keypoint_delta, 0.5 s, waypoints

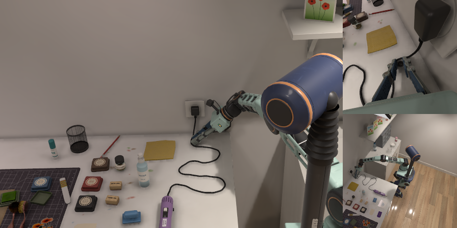R 20 1153 1588, -70 70 12, 17 0 99, 20. Camera 1176, -4 54 84, 100 8 0

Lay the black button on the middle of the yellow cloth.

R484456485504502527499502487
